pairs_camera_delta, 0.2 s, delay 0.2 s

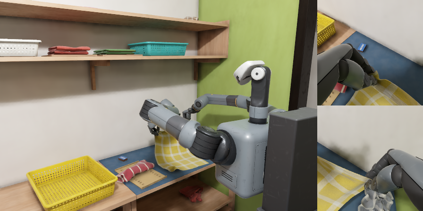R 199 128 1631, -7 94 34, -51 -33 79, 0, tips 15 42 124, 24 52 125, 6 51 126, -13 48 121. L -13 167 1481, 23 74 64, 96 -29 -1, 0, tips 17 -39 125, 24 -51 125, 6 -50 126, -13 -47 121. Base. Camera 663, -2 -98 -20

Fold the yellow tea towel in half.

R: position x=-9 y=+12 z=+16 rotation rx=+0.2 ry=+0.1 rz=+0.2 thumb thumb_x=+4 thumb_y=+19 thumb_z=-7 index index_x=-1 index_y=-12 index_z=-4 middle middle_x=+0 middle_y=-6 middle_z=-3 ring ring_x=-1 ring_y=+0 ring_z=+0 | L: position x=-10 y=+13 z=+16 rotation rx=+0.7 ry=-0.1 rz=+0.3 thumb thumb_x=+2 thumb_y=-21 thumb_z=-8 index index_x=-1 index_y=+12 index_z=-5 middle middle_x=+0 middle_y=+7 middle_z=-4 ring ring_x=-1 ring_y=+0 ring_z=+0 | base forward=+0 left=+0 turn_left=+0.0
